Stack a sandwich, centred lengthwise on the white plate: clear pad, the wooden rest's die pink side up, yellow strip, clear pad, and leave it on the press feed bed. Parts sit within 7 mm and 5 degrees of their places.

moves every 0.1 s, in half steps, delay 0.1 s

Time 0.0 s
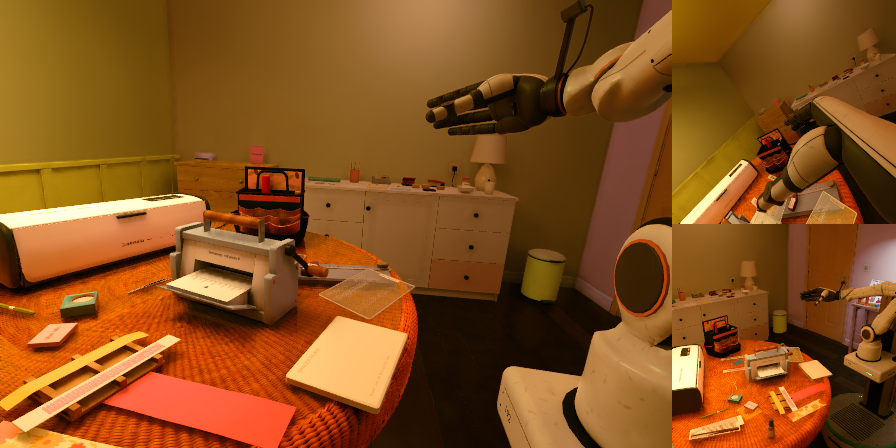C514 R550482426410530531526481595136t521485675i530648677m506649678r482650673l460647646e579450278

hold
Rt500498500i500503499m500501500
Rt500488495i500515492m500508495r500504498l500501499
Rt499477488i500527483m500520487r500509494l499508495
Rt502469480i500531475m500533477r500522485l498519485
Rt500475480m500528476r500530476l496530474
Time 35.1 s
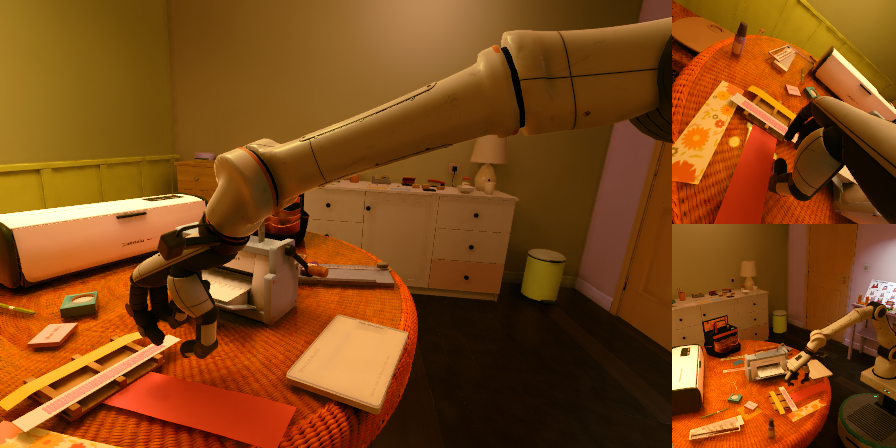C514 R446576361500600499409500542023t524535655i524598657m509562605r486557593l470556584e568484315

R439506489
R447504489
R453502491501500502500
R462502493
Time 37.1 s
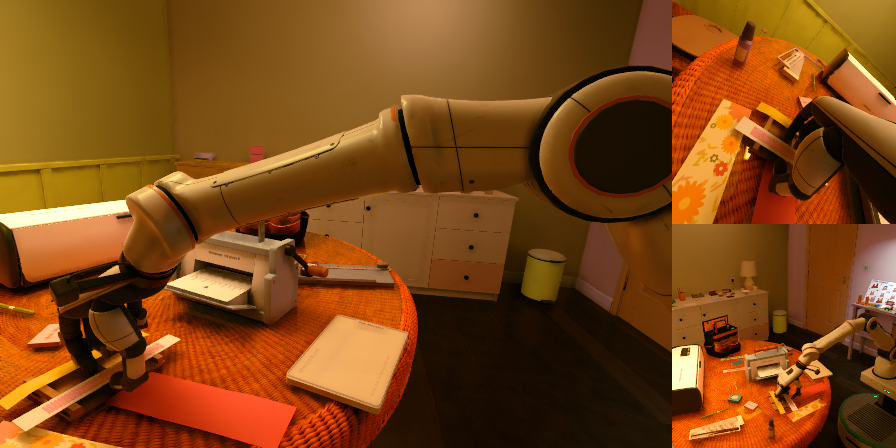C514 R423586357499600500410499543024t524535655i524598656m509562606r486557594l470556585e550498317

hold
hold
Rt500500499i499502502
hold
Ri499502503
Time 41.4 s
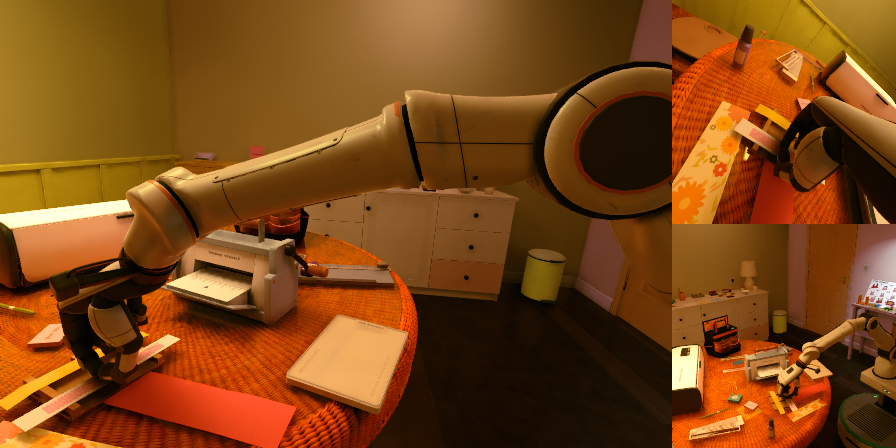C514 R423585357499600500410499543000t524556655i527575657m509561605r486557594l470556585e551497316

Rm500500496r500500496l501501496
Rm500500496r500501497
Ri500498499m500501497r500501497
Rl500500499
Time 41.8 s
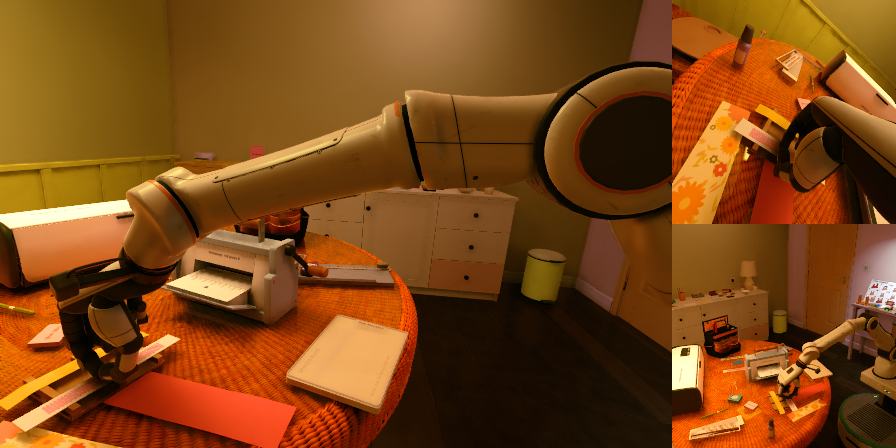C514 R423585357499600500410499543000t524556654i528574657m508562599r486557588l470556579e551497316

Rl500500499
hold
Rt500498500i500502500m500500501r499500500l500500501
Rt500488503i499513500m500500503r500500503l500500502
Rt499481501i498521500m500498506r499501505l500500504
Rt499481501i498522500m500498506r500501505
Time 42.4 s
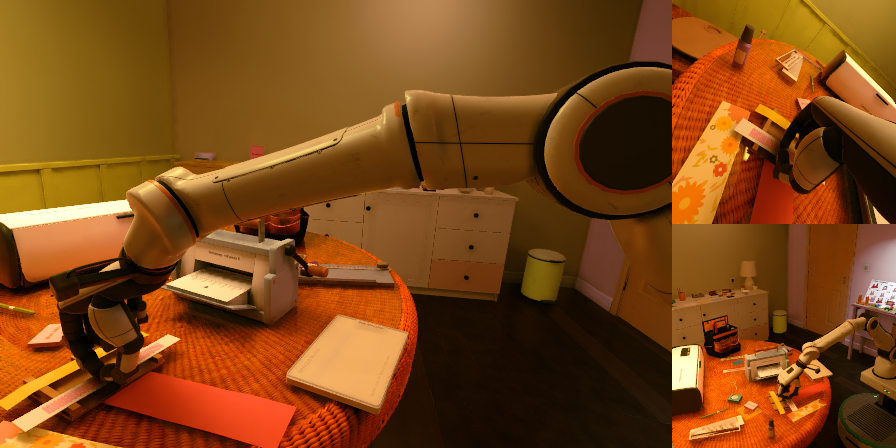C514 R423585357499600500410499543001t524550656i527581657m509562599r486558588l469557580e551497316

Rt499489499i497513500m500500505r500500503
Rr500499502l501500502
Rt500499499r500499502
Rl501499502
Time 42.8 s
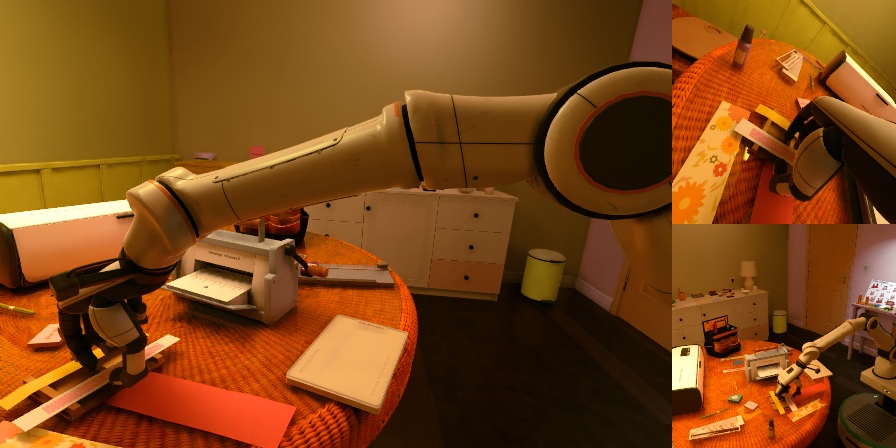C514 R423585357499600500410499543023t523535655i524598657m509561605r486558592l469557583e551497316

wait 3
R501498498
hold
hold
R500498500
hold
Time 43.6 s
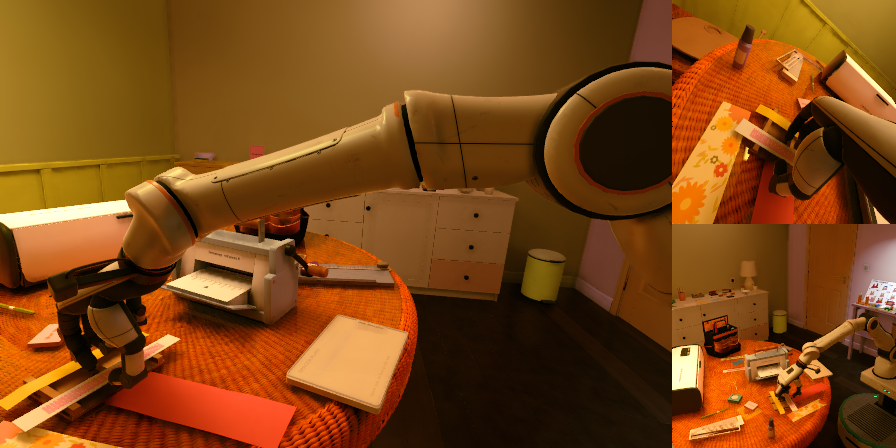C514 R423585357499600500410499543024t523535655i524598657m509562605r486557594l470556584e551497316

hold
hold
R501498498
R501500498
R500502500
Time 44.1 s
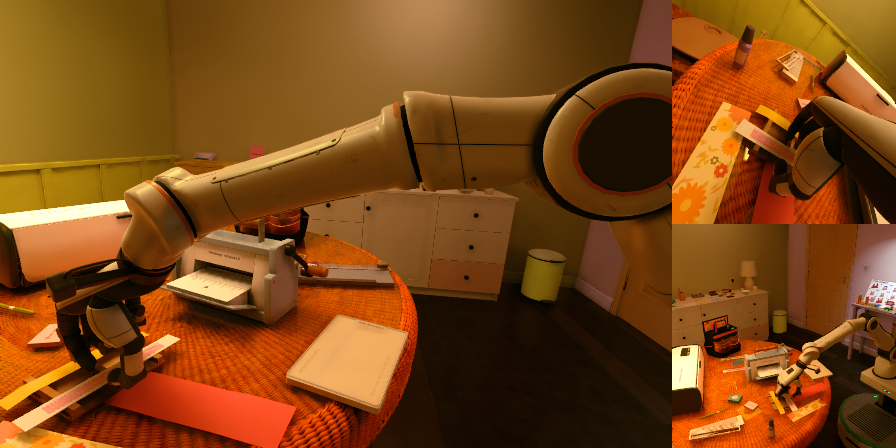C514 R422585357499600500410499543024t523535655i524598657m509562605r486557594l470556584e551497316

R502504501
hold
R502502499
hold
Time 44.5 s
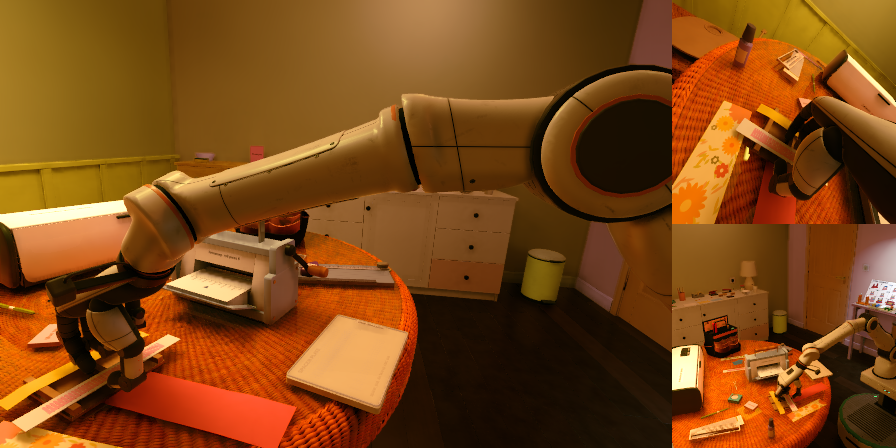C514 R422586357499600500410499543024t523535655i524598657m509562605r486557594l470556584e550498316

R502500501
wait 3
R502500499
R502502499
R502504501
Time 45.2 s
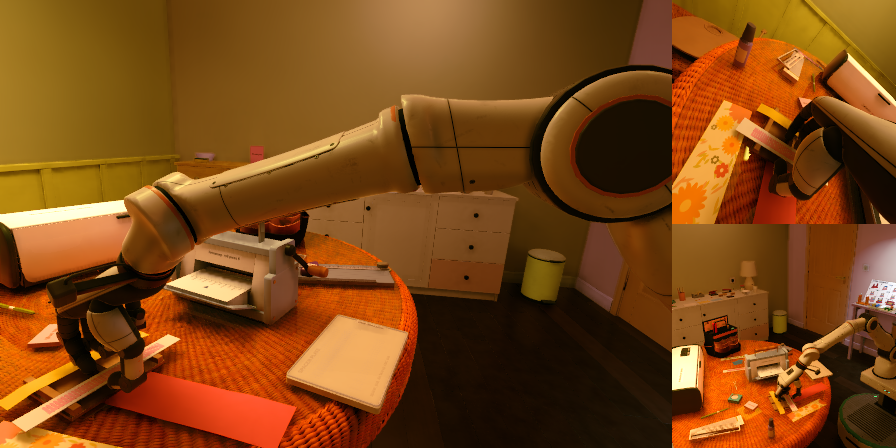C514 R422586357499600500410499543024t523535655i524598657m509562605r486557594l470556584e550498316

R502506501
R502506501
R500504500
R500504500
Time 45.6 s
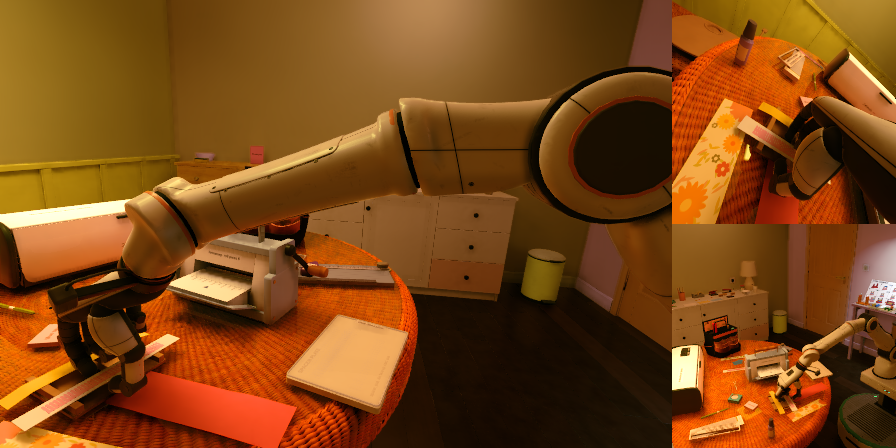C514 R422588357499600500410499543024t523535655i524598657m509562605r486557594l470556584e550498316

R502504501
R502506499
R502498501
hold
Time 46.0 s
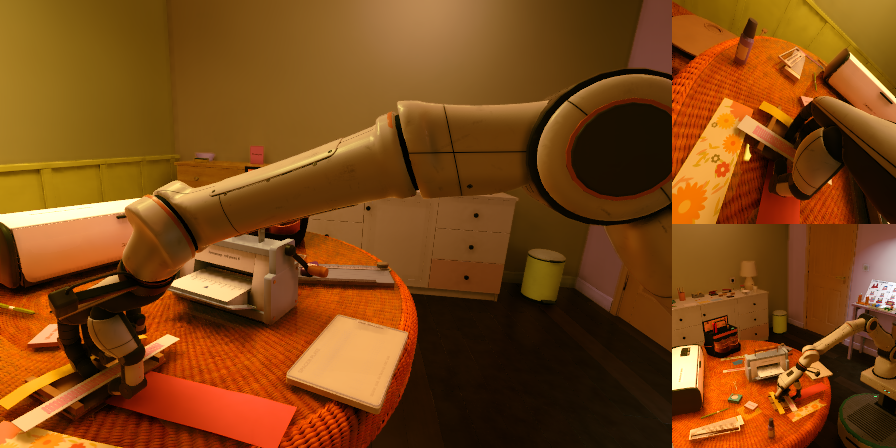C514 R422589357499600500410499543024t523535655i524598656m509562605r486557594l470556584e550498316

hold
R502498499
hold
hold
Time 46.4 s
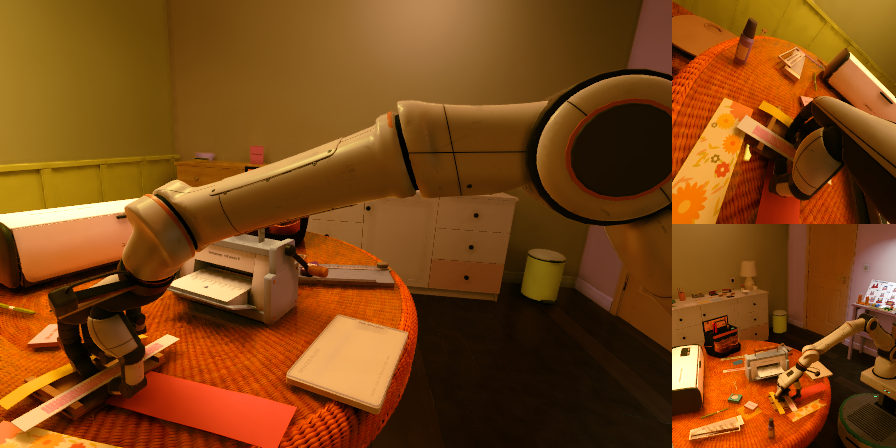C514 R422588357499600500410499543024t523535655i524598657m509562605r486557594l470556584e550498316

R502490501
R502482501
R502484501
Rt501504500i501497500
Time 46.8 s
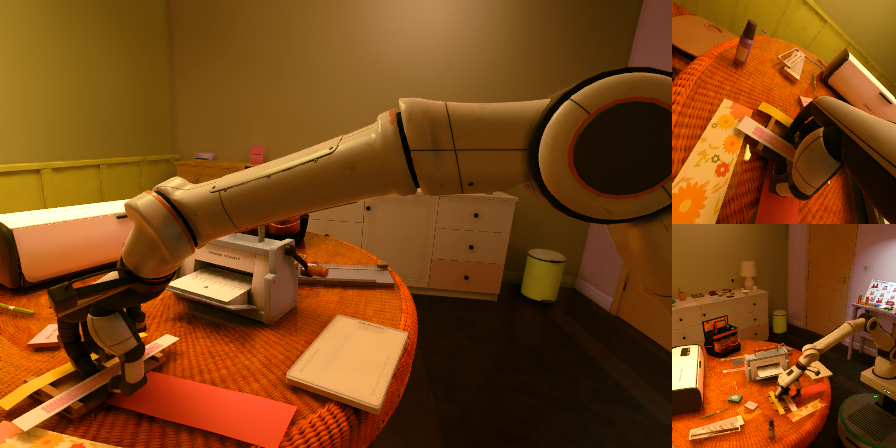C514 R422587357499600500410499543024t523535655i524598657m509562605r486557594l470556584e550498316

Rt501506500i501495500
Ri501495500
Ri500495500
Ri500495500
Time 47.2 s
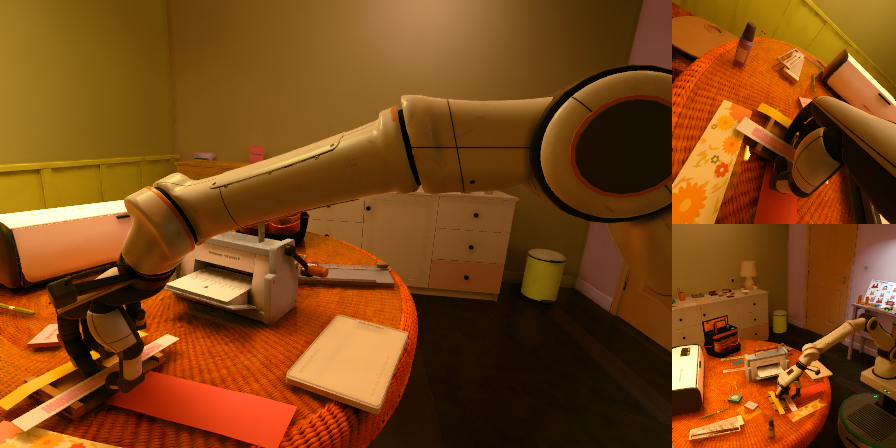C514 R422586357499600500410499543017t524540655i525594657m509562605r486557594l470556584e550498316

Rt500501500i500495500
Rt500502500i501494500
Rt500503500i501494500
Rt500504500i501494500
